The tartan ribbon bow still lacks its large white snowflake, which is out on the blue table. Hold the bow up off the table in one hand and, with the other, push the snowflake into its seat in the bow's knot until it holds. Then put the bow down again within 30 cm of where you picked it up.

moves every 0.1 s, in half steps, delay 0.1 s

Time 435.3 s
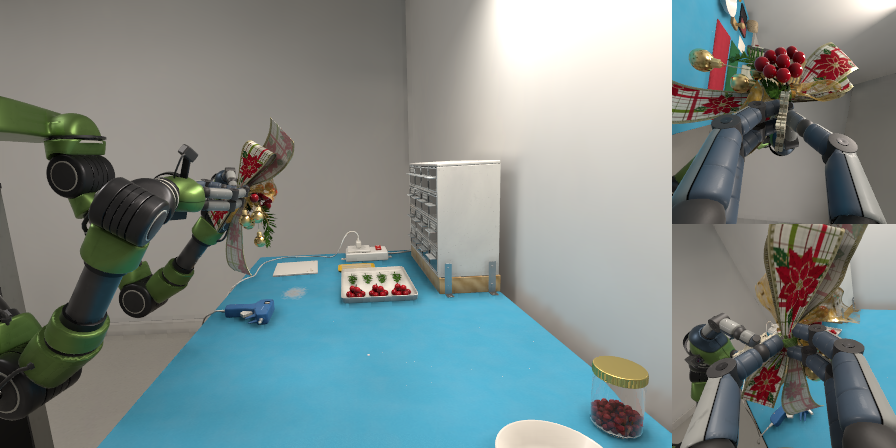C510 R449513429562508578573532439003t500491642i512516647m488507644e371578387 L444514441541501409508400503001t500508644i512491646m488491646e356588502

L495496496
L494496494502500499500
hold
hold
L495498496500502500500
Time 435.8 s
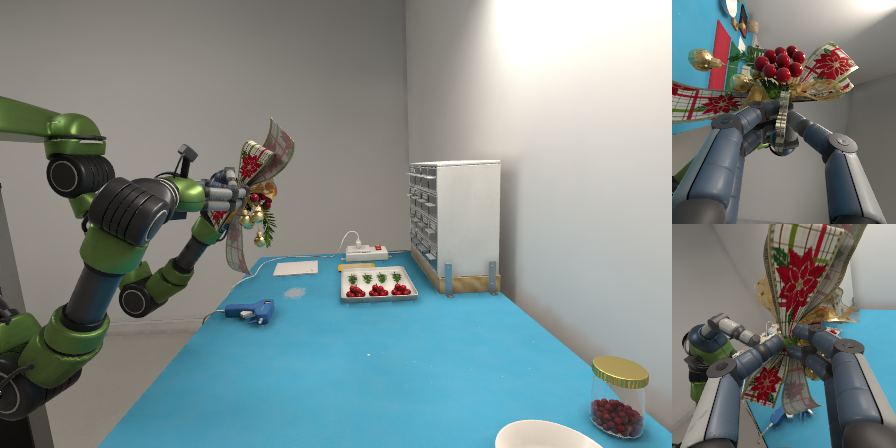C510 R449513429562508578573532439003t500491642i512516647m488507644e371578387 L444514441541501409508400502001t500508644i512491646m488491646e356588502

hold
hold
hold
hold
hold
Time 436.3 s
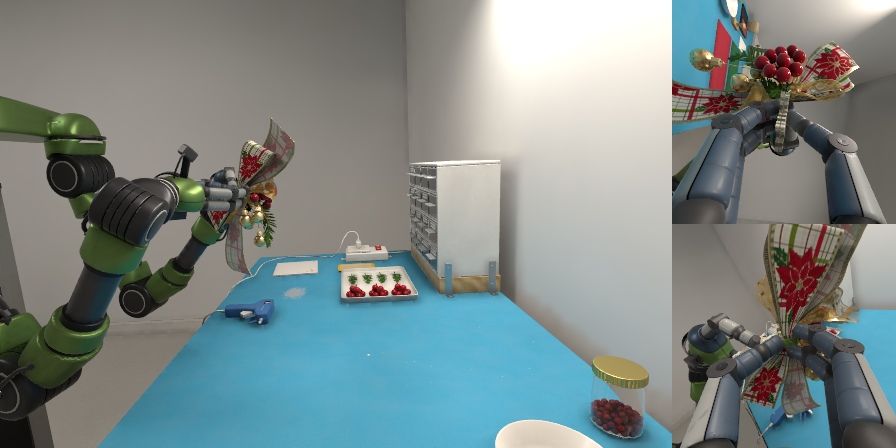C510 R449513429562508578573532439003t500491642i512516647m488507644e371578387 L444514441541502409508400502001t500508644i512491646m488491646e356588502

hold
hold
hold
hold
hold
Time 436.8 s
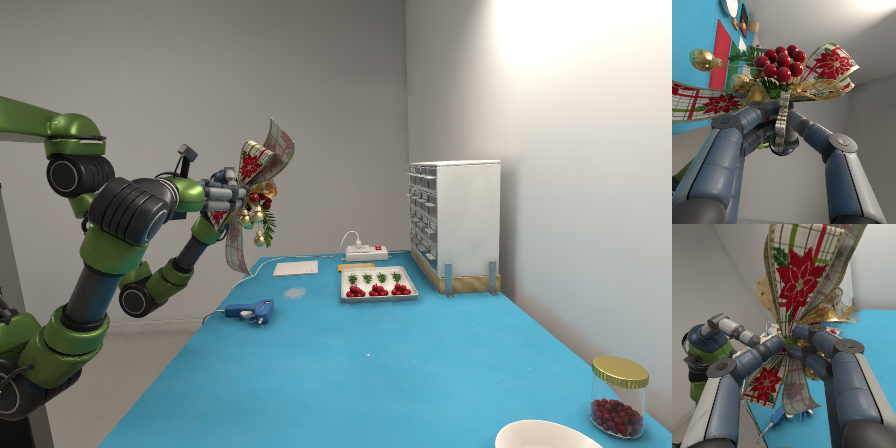C510 R449513429562508578573532439003t500491642i512516647m488507644e371578387 L444514441541502409508400502001t500508644i512491646m488491646e356588502

hold
hold
hold
hold
hold
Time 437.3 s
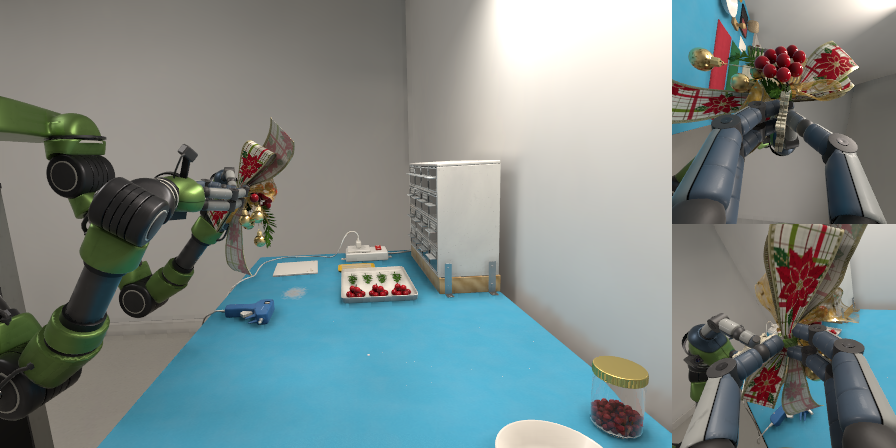C510 R449513429562508578573532439003t500491642i512516647m488507644e371578387 L444514441541502409508400502001t500508644i512491646m488491646e356588502

hold
hold
hold
hold
hold
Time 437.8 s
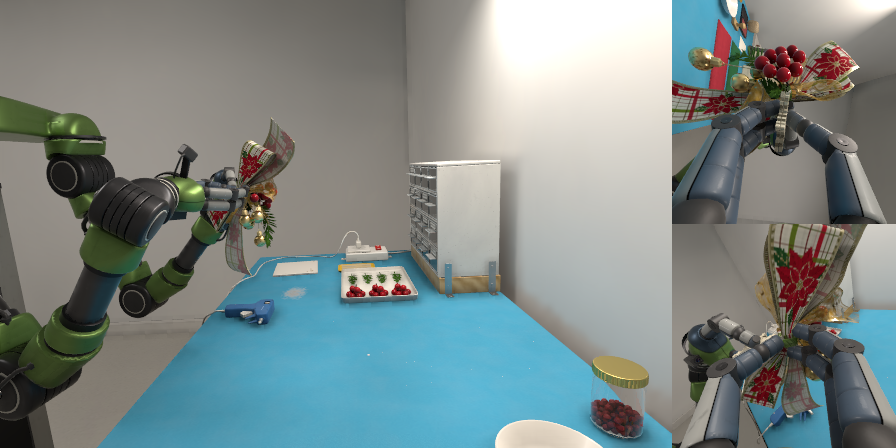C510 R449513429562508578573532439003t500491642i512516647m488507644e371578387 L444514441541502409508400502001t500508644i512491646m488491646e356588502

hold
hold
hold
hold
hold
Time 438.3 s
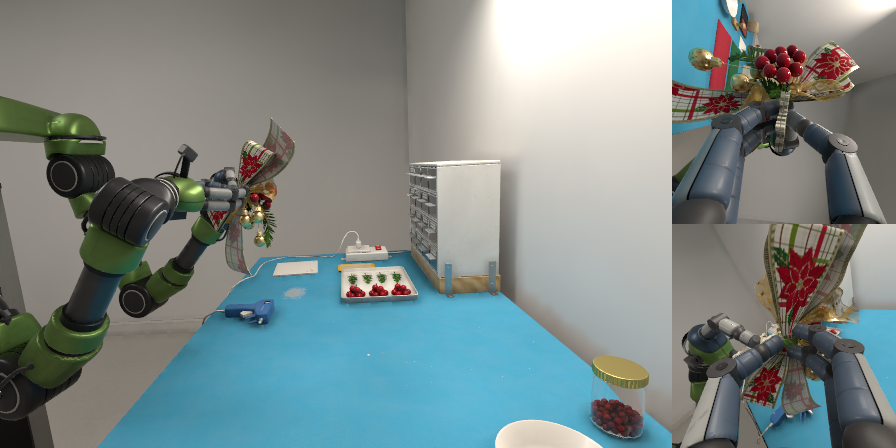C510 R449513429562508578573532439003t500491642i512516647m488507644e371578387 L444514441541502409508400502001t500508644i512491646m488491646e356588502

hold
hold
hold
hold
hold
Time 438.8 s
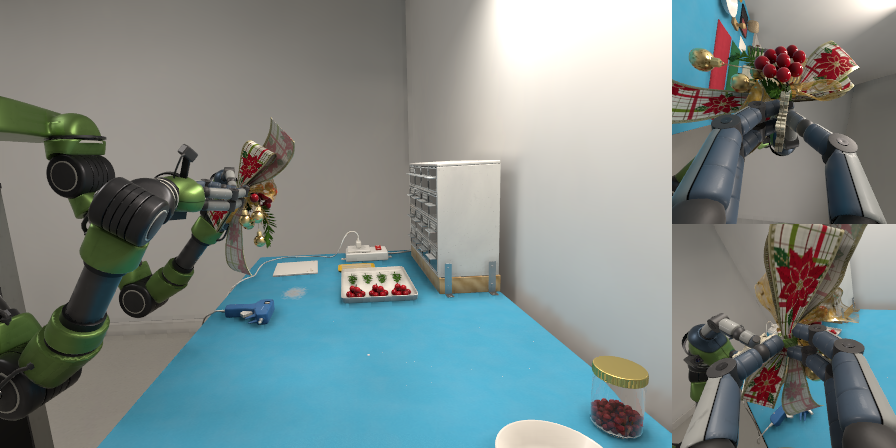C510 R449513429562508578573532439003t500491642i512516647m488507644e371578387 L444514441541502409508400502001t500508644i512491646m488491646e356588502

hold
hold
hold
hold
hold
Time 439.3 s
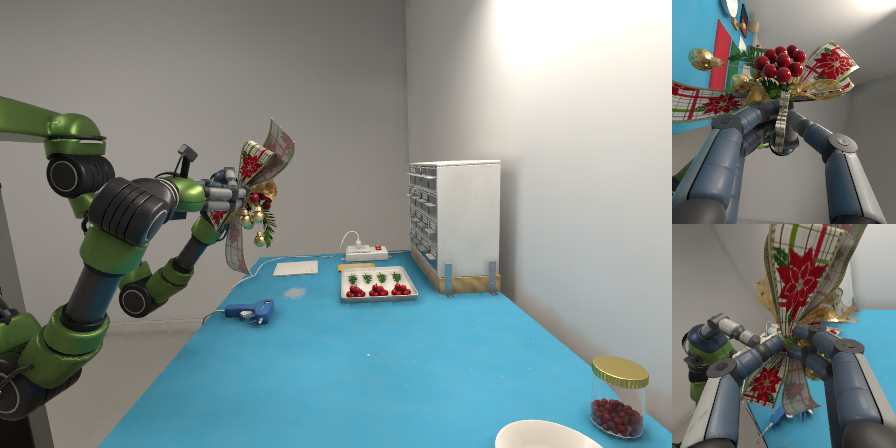C510 R449513429562508578573532439003t500491642i512516647m488507644e371578387 L444514441541502409508400502001t500508644i512491646m488491646e356588502

hold
hold
hold
hold
Rt500518491i500478490m500487494
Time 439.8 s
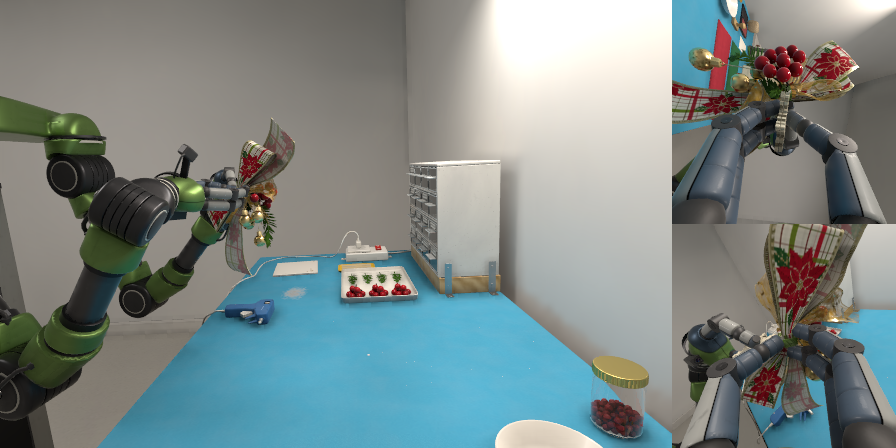C510 R449513429562508578573532439003t500491642i512516647m488507644e371578387 L444514441541502409508400502001t500508644i512491646m488491646e356588502

hold
hold
hold
hold
hold
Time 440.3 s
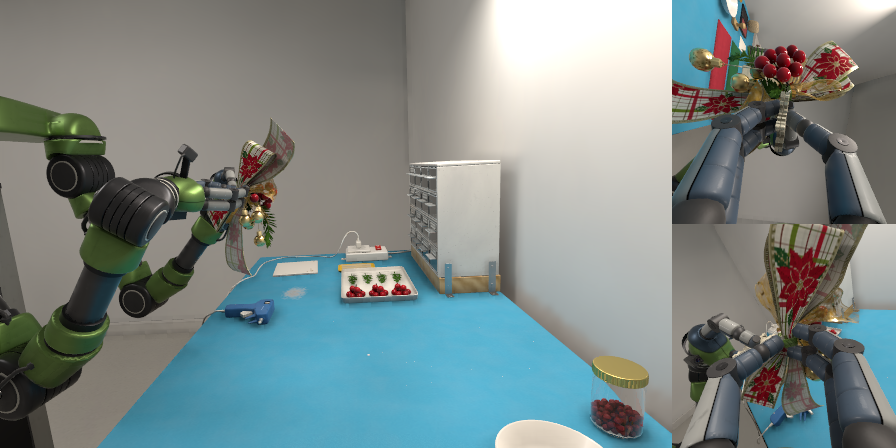C510 R449513429562508578573532439003t500491642i512516647m488507644e371578387 L444514441541502409508400502001t500508644i512491646m488491646e356588502

hold
hold
hold
hold
hold
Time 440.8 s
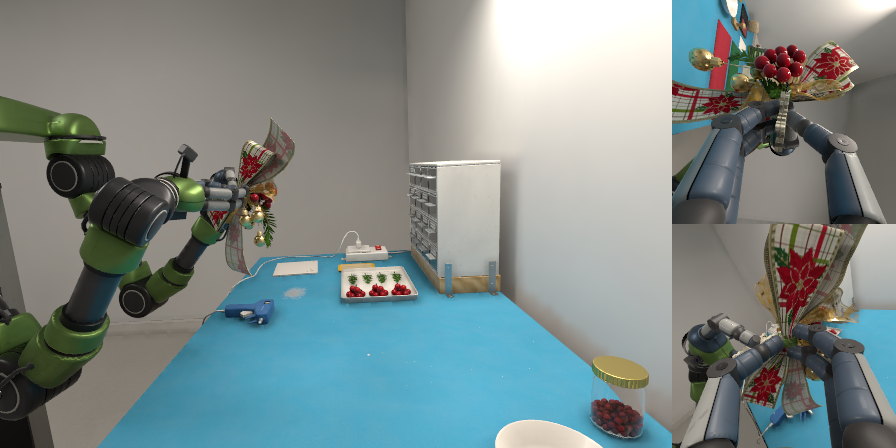C510 R449513429562508578573532439003t500491642i512516647m488507644e371578387 L444514441541502409508400502001t500508644i512491646m488491646e356588502

hold
hold
hold
hold
hold
